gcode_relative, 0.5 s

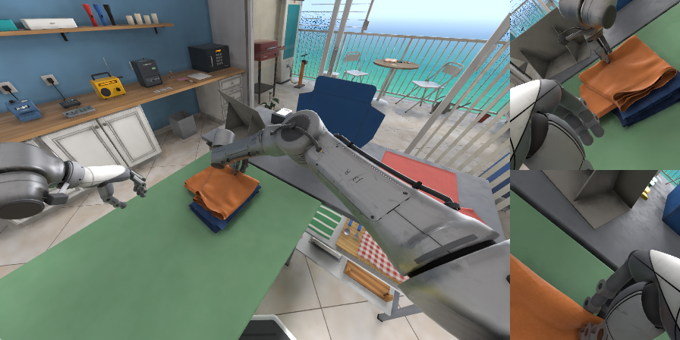R 744 80 56, -14 11 -98, 79 -59 -18, 4, tips 16 38 134, 27 56 136, 5 59 136, -11 54 131. L 465 376 212, 0 0 -100, -83 56 0, 38, tips 14 -23 134, 25 -78 135, 6 -77 135, -12 -78 131. Base. Camera 138 2 636, 73 -1 -69, -2 -100 0

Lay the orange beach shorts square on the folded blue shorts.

T1 G91 G1 X0.0 Y0.0 Z0.0 A0.0 B0.0 C0.0 S52.8
T1 M100 (thumb) -6.2 -47.4 11.3
T1 M100 (index) 2.6 39.9 5.2
T1 M100 (middle) 0.6 28.7 2.6
T1 M100 (ring) -0.1 27.0 0.2
T2 G91 G1 X0.0 Y0.0 Z0.0 A0.0 B0.0 C0.0 S37.8
